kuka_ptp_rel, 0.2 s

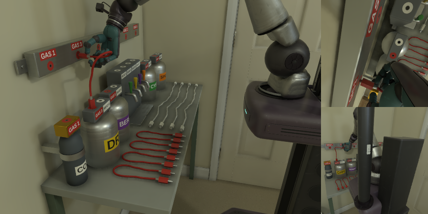R joints -10 34 -23 82 -127 -61 -104, 657 93 333, 38 87 -32, 1 -34 -94, 11, tips 17 29 106, 18 66 107, 7 44 75, -10 40 66, -21 38 59. Torso joints 697. Base. Camera 239 761 508, 23 -88 -41, -97 -25 0

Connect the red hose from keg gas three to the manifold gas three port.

PTP_REL {A1 -0.01, A2 0.05, A3 -0.08, A4 -0.01, A5 -0.08, A6 -0.06, A7 0.21}
GRIP(11.4)
